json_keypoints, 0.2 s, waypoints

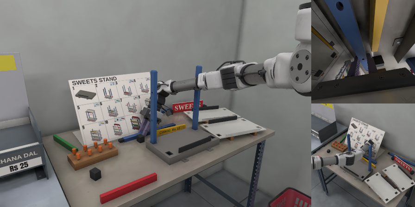R 888 2 18, 0 50 -87, -100 0 0, 22. Base. Camera 101 484 457, 78 -55 -31, -57 -82 1
{"arm": {"points": [888.4, -58.3, 121.6, 908.8, 1.8, 17.6, 867.2, 1.6, 17.7]}, "base": [0.0, 0.0, 0.000]}

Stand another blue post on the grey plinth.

{"arm": {"points": [888.1, -57.6, 127.6, 904.0, 2.0, 23.4, 871.9, 1.9, 23.4]}}
